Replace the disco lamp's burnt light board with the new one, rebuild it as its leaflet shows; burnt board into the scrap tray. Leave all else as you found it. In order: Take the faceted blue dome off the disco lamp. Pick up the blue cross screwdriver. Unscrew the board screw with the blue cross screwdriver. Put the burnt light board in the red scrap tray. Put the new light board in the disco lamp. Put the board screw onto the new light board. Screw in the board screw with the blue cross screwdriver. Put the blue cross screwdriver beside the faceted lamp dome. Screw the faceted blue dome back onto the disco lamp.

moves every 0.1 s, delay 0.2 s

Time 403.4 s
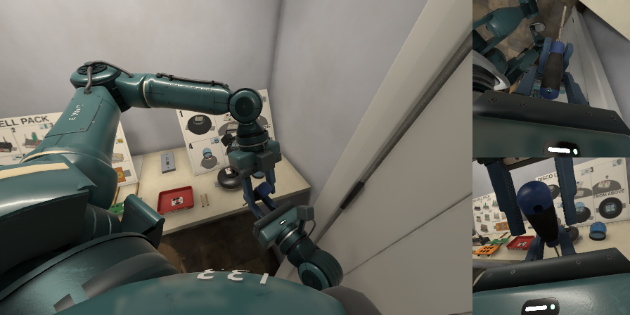C540 R512588314446501584584500554027e566617203 L518580303523589462585501553053e430529332 E533540

L501495499476500484500
L501497500482500488500
L500498500489500493500
hold
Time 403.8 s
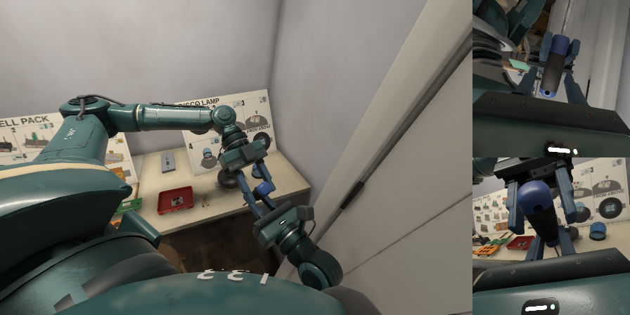C540 R512588314446500584584500554027e566617203 L519578302546553429584500554053e420542328 E533540

hold
L500500500500500500500
hold
hold
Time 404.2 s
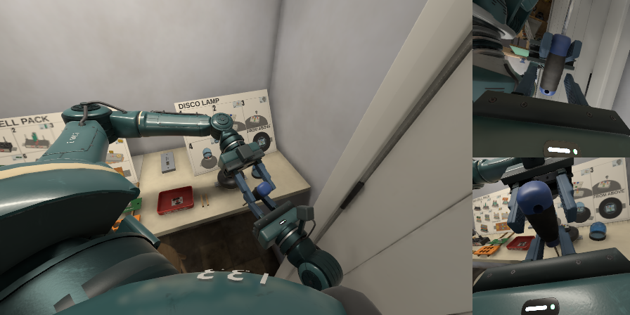C540 R512588314446500584584500554027e566617203 L519578302549542424584500554053e419544327 E533540

L500500499500500500460
L500500499500500500460
L500500500500500500460
L500500500500500500460
L500500500500500500465
hold
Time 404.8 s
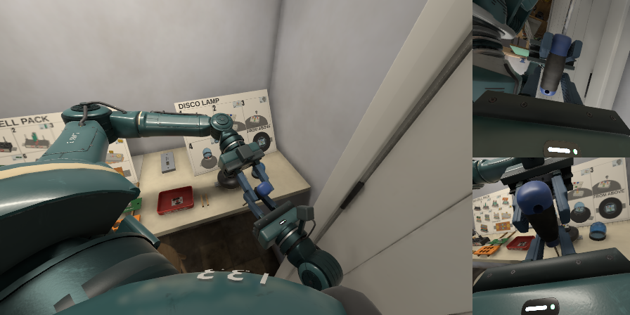C540 R512588314446500584584500554027e566617203 L519578302549542424584500554035e419545327 E533540

hold
hold
R500500500500500500523
hold
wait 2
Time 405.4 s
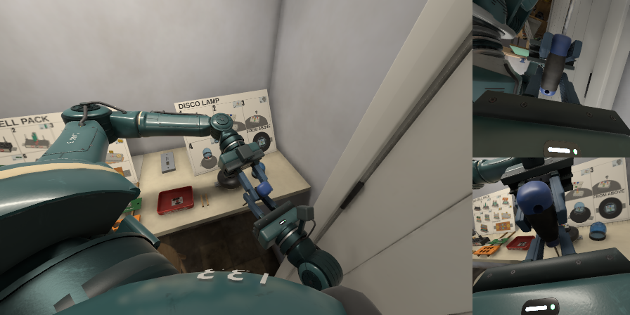C540 R512588314446500584584500554030e566617203 L519578302549542424584500554033e419545327 E533540

hold
hold
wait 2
L498496504504500503500e501491501
L493490510512500508500
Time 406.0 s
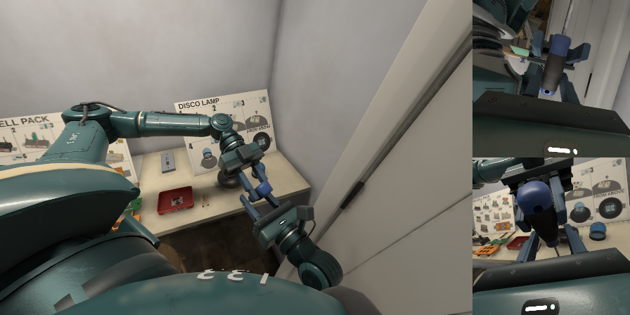C540 R512588314446500584584500554050e566617203 L519578302549542424584500554033e419545327 E533540

L489484518520502512500
L486480526528506516500
L490490531530515513500
L499509532526528505500e536483515
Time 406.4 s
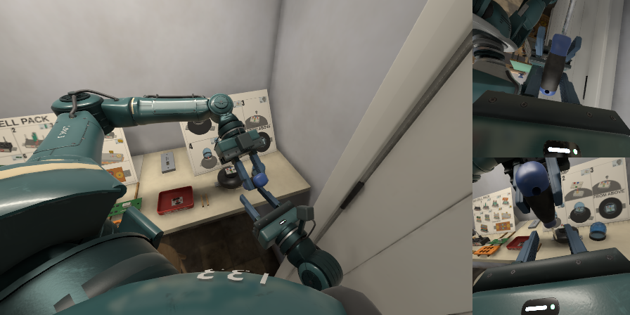C540 R512588314446500584584500554050e566617203 L515573308540564435585499552033e419539327 E533540

L508526532521540500500
L513536531518547497500
L515541530516550496500
L516542531516551496500e547507508
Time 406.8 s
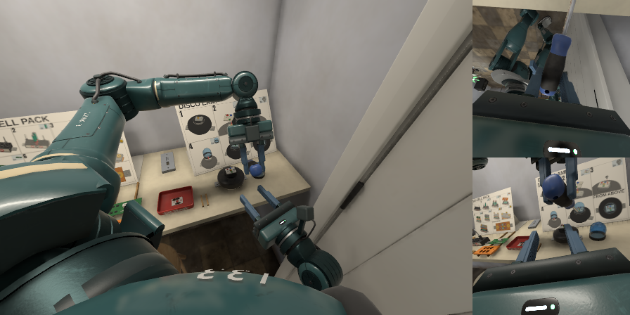C540 R512589314446500584584500554050e566617202 L516578322510588453599492507033e433532333 E533540

Re501500500 L517542532516551496500e543506505
L518541532515550496500e536509502
L515542527513544495500e525513501
L511545519511535494500e512516501
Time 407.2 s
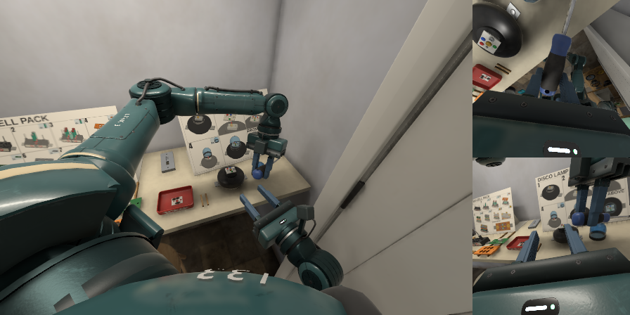C540 R512588314446500584584500554050e566617203 L523596336487596476575493435033e454535337 E533540

L507542511507524493500
L503535504504515494500
L501525501502509496500
L501518500501506497500
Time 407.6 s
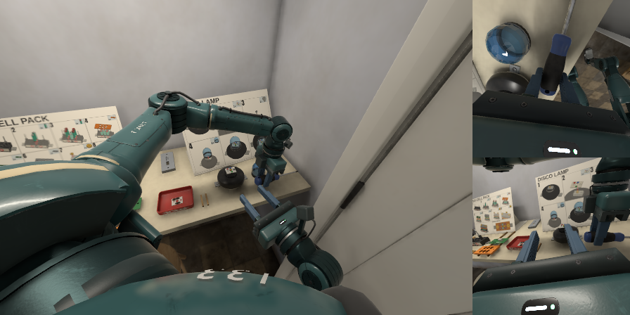C540 R512588314446501584584500554050e566617203 L527613343489599495538500408033e461541338 E533540

L501513500501504497500
L500509500501503498500
L500505500
L500502500
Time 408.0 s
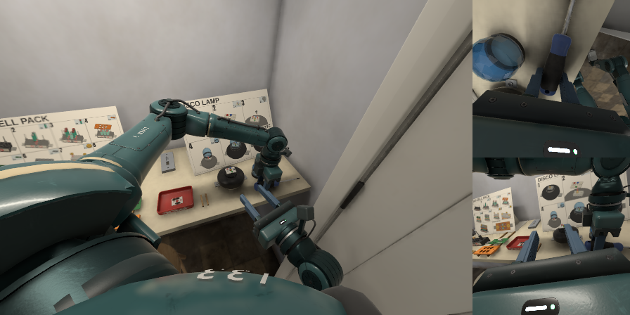C540 R512588314446500584584500554050e566617203 L528621344493600498530500405033e459546337 E533540

hold
hold
L500501500500500501514
L500500500
L500499500
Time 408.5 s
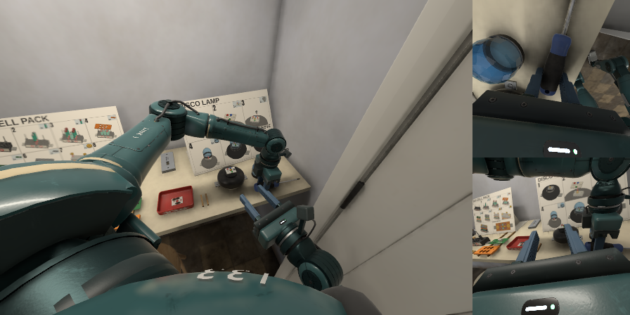C540 R512588314446500584584500554050e566617203 L528621344494600498529500404033e459546337 E533540

L500497500
L500487500
L500476500
L500463500500497499500e495481501
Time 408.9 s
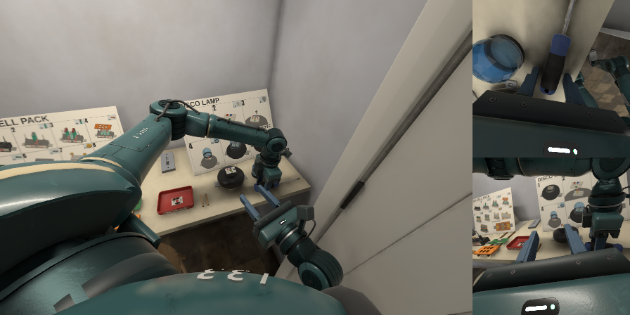C540 R512588314446500584584500554050e566617203 L528620344493600498529501404047e459546337 E533540

L500457501500492500500e495478500
L500465504500479500500e498484500
L500480506500465500500e498492500
L500491508501455500500e498497500
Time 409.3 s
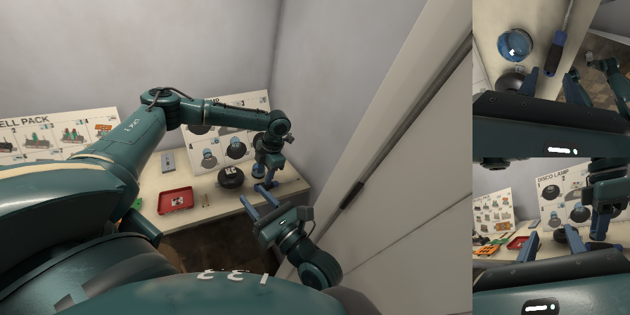C540 R512589314446500584584500554050e566616203 L528605344494600498539501408047e457539338 E533540

L500497509501449500500e498499500
L499500510501446500500e498499500
L500500510501445500500e497500500
L500500510501445500500e497500500
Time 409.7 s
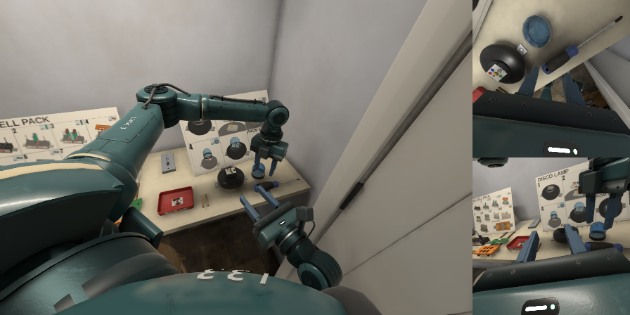C540 R512589314446501584584500554050e566616202 L528601348496600495589501455047e456537338 E533540

L500501510502445500500e497499500
L499500510502445500500e498497500
L499500511501445500500
L499500511501445501500
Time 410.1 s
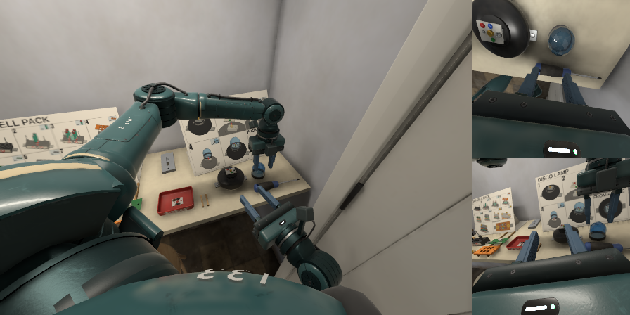C540 R512589314446500584584500554050e566617202 L528602352500600496593501536047e455537338 E533540

L500500510500445501500
L500500510500445501500e503496500
L499501510500445501500
L499500510500446501500
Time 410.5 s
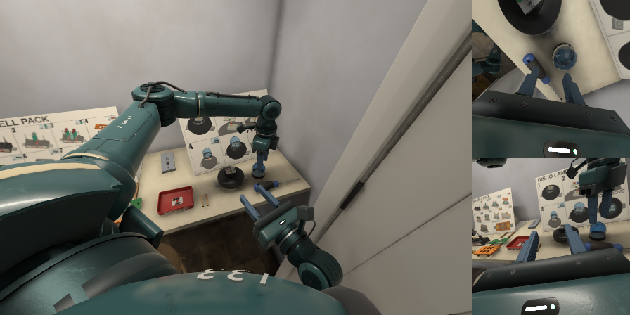C540 R512589314446500584584500554050e566617203 L527601357502600498536501593047e454537338 E533540

L498500510500446502500
L499500510500449502500e505497500
L500500509500454501500e505496500
L500500507501464501500e504498500
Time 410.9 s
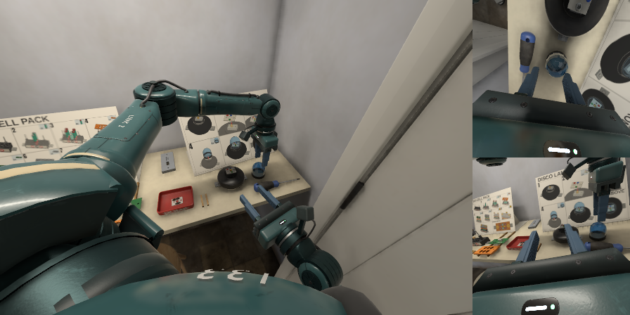C540 R512589314446500584584500554050e566617202 L527601361501600499457501590047e455536337 E533540

L499500504500474501500e502500500
L499501503500483500500e501499500
L499503502500490500500
hold
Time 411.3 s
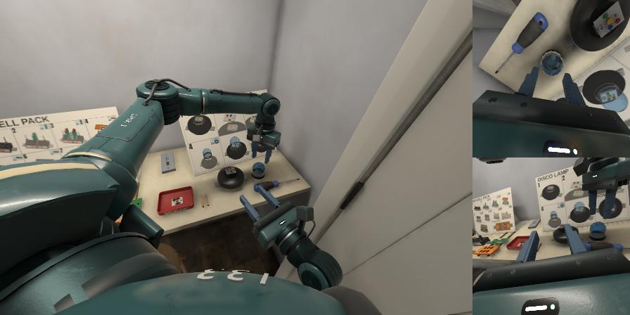C540 R512589314446500584584500554050e566617202 L527601364500600500419500558047e457535337 E533540

L500501500500499500500
hold
hold
L500500500500500500532
hold
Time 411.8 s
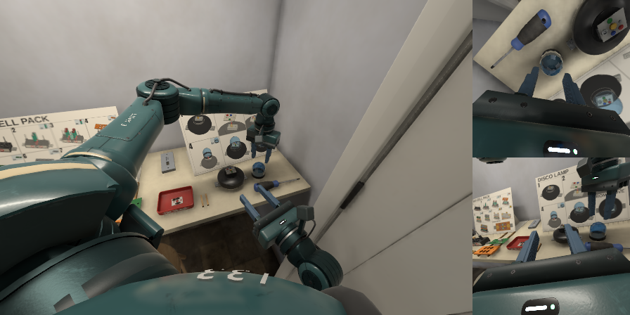C540 R512588314446500584584500554050e566617203 L527602364500600500415500553047e457535337 E533540

L500501500
hold
hold
hold
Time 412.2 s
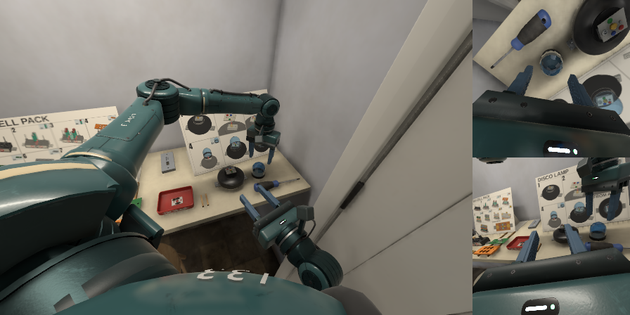C540 R512588314446500584584500554050e566617203 L527602364500600500415500553073e457535338 E533540

L500501500
L499508500
L499517500
L499527500
L499532500
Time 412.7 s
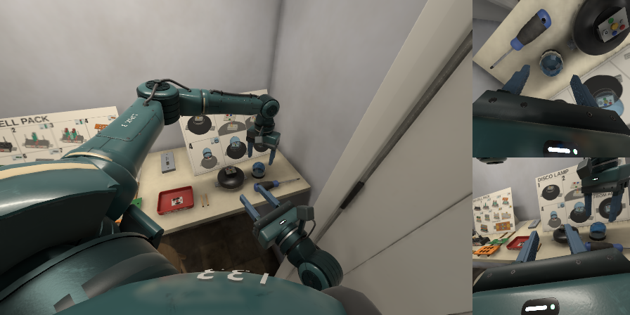C540 R512588314446500584584500554050e566617203 L526604364500600500415500553079e457536338 E533540

L499529500
L500522500
L500515500
L500510500
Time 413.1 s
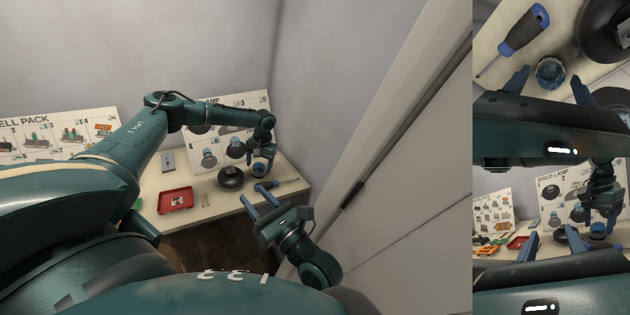C540 R512588314446501584584500554050e566617203 L526616364500600500415500553079e458542338 E533540

L500505500
hold
L500500500
hold
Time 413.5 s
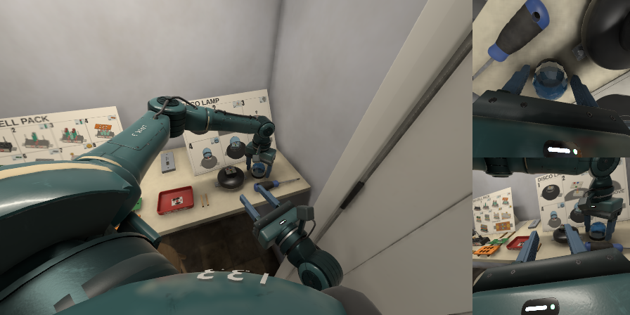C540 R512588314446500584584500554050e566617203 L526621364500600500415500553079e459544338 E533540

L500500500500500500473
hold
hold
hold
hold
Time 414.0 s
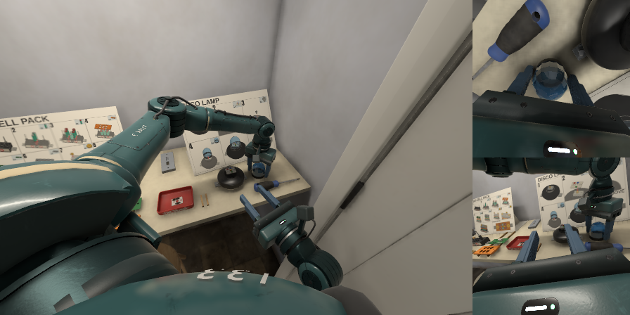C540 R512588314446500584584500554050e566617203 L526621364500600500415500553063e459544338 E533540

hold
hold
L500500500500500500490
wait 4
L500489500e498490500
L500477500500499500500
L498468501500492500500
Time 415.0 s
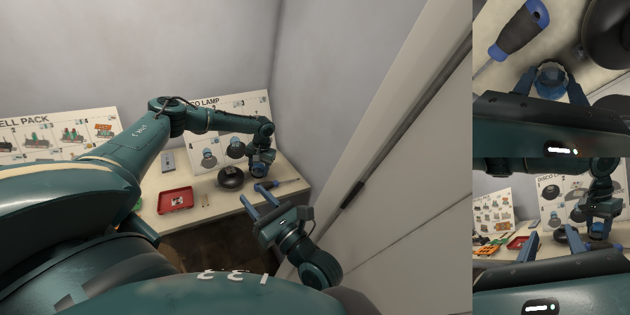C540 R512588314446500584584500554050e566617203 L526620364500600500415500553057e459544338 E533540

L495467502500483500500
L490471504500469500500
L486479504500456500500
L484483504500450500500e487489499
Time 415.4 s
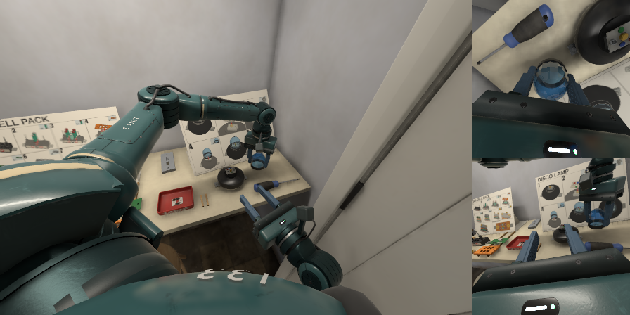C540 R512589314446500584584500554050e566617202 L524607365500600500407500536057e456538338 E533540

L483484502500450500500e485488498
L479487496500449500500e479491497
L474491488499449500500e472492495
L470493483499449500500
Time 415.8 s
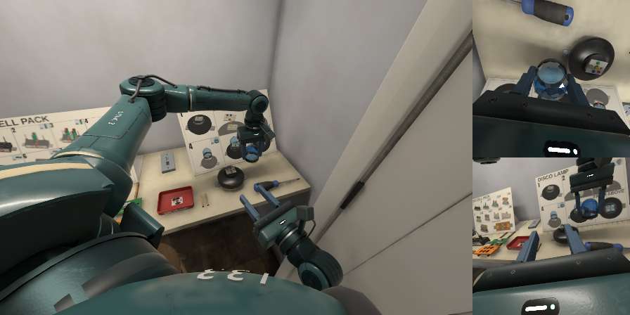C540 R512588314446500584584500554050e566617203 L517599366500600501407501463057e449533337 E533540

L469494479499450501500
L470497479500453501500
L475500482500460500500
L484507489499474500500
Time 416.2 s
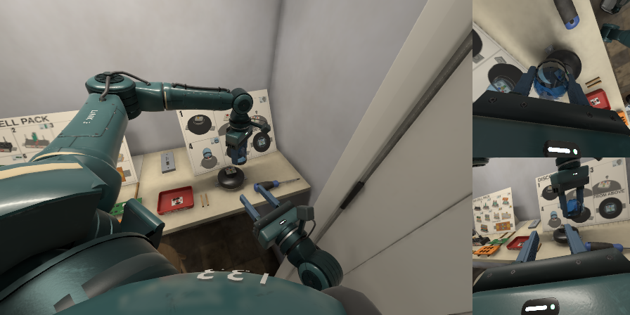C540 R512588314446500584584500554050e566617203 L504596358500600500458500409057e435531334 E533540

L493514495499488500500
L498516499500496501500e502502501
L499513500
L500507500
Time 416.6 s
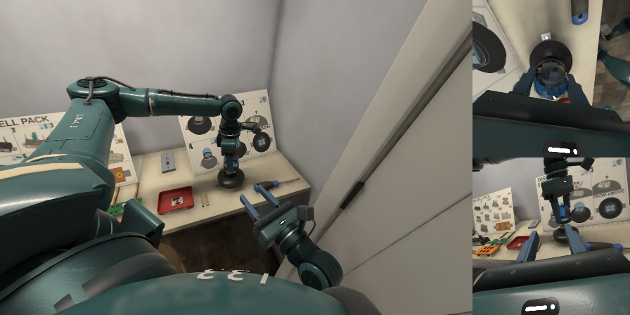C540 R512588314446500584584500554050e566617203 L498601354500600500490500401057e427532331 E533540

hold
hold
hold
L500504500
L499508500
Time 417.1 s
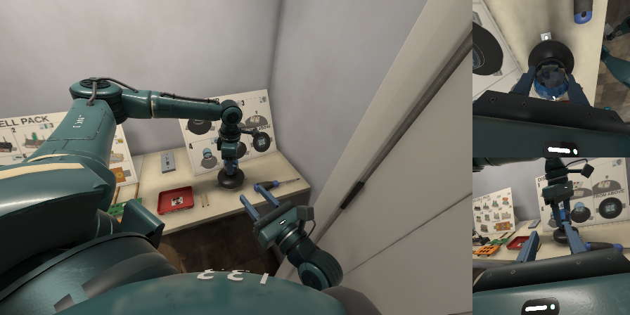C540 R512588314446500584584500554050e566617203 L498603354500600500490500400057e428533331 E533540

L499509500
L500509501
L500507501
L500505500
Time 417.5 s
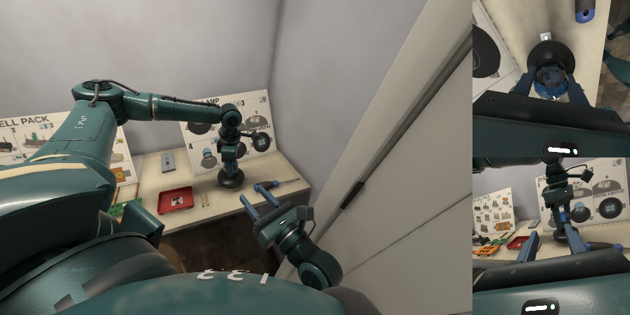C540 R512588314446500584584500554050e566617203 L498606354500600500490500400057e428534332 E533540

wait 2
L500500500
L500499500
L500499499
L500500499
L499501499
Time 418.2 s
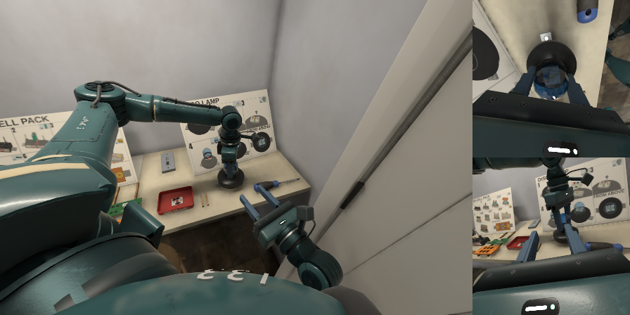C540 R512589314446500584584500554050e566617203 L498608354500600500490500401057e428535332 E533540

L499502500
L500502500
hold
hold
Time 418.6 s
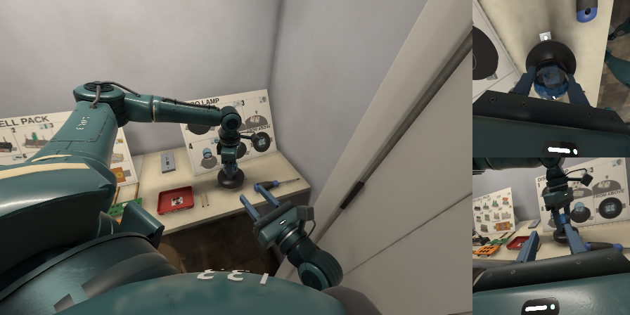C540 R512588314446500584584500554050e566617203 L498608354500600500490500400057e428535332 E533540

hold
L500501500
L500502500500504500500
L500501500500524499500
L500501500499545499500e500500500
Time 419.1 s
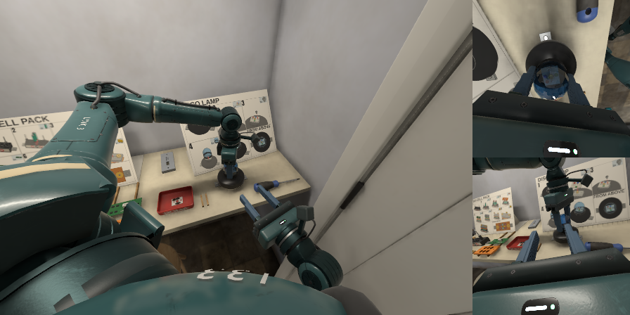C540 R512588314446500584584500554050e566617203 L498608354500600500490500401058e428535332 E533540

L500501500499555500500
L500501500499556500500
L500501501499556500500e500500500
L500501501499557500500
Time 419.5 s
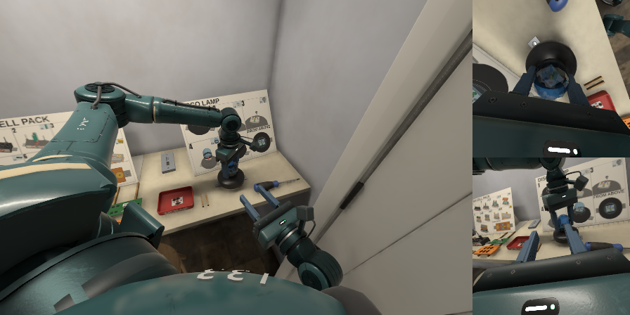C540 R512589314446500584584500554050e566617203 L498609354500600501438500422057e428535332 E533540

L500501501499557500500
L500501501499557500500e500500500
L500501501499556500500
L500501501499557500500e503499501
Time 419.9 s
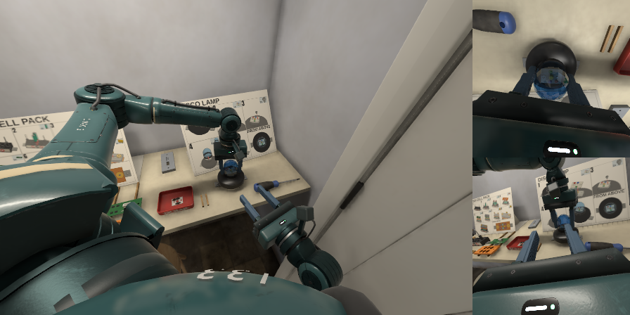C540 R512589314446500584584500554050e566617203 L498609354500600501400500496057e428536332 E533540

L501501501499557500500
L501501501499557500500
L501501501499557500500e503499501
L501501501499556500500
